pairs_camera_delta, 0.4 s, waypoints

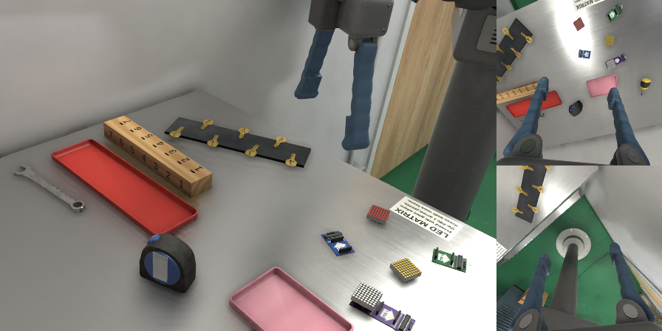R 143 -359 1061, -9 83 54, -33 -54 77, 124. L 106 -68 651, -9 83 55, 33 54 -77, 124. Camera 517, 9 -83 -55

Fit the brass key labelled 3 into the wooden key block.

L: position x=-11 y=+1 z=-9 rotation rx=-1.8 ry=+1.1 rz=+2.6
